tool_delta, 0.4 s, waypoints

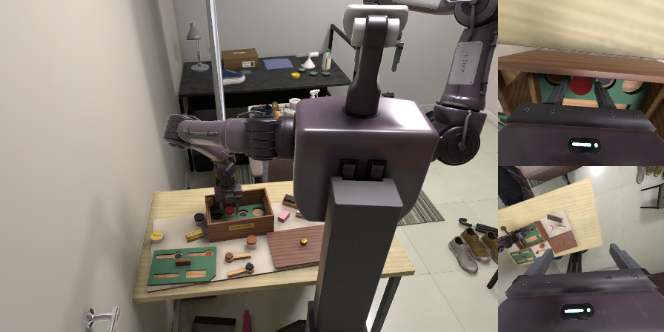R 405 421 1096, 0 100 0, 100 0 -10, 110. L -116 1016 1055, 0 100 0, 99 0 16, 53. Base. Camera 1878, -2 60 80, 100 3 0

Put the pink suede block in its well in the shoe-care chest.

R500500500500500500500 L493540430500500514500 B500500500
